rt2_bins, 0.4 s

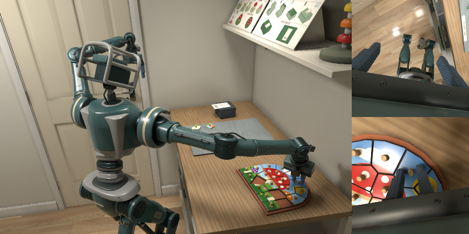R 279 -783 34, 26 -5 -96, -18 -98 1, 24. L 386 158 388, 0 0 -100, 0 -100 0, 110. Base. Camera -760 -851 834, 75 49 -44, 52 -85 -7

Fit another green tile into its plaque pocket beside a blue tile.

0 133 140 148 129 130 128 199 128 128 128 128 128 128 0 128 128 128
